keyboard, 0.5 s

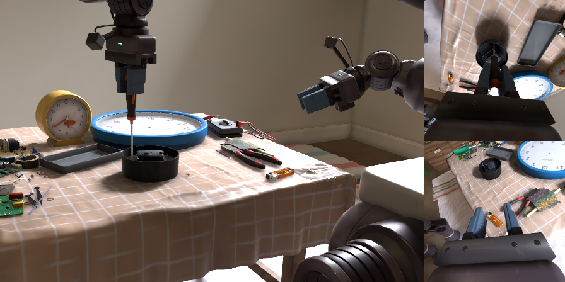R 218 196 1062, -90 42 -6, -7 0 100, 36. L -156 166 977, 0 100 -1, -76 1 65, 19. Camera 812, 1 27 96, 100 -4 0

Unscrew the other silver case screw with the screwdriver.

L> d3 w1 q60 x19
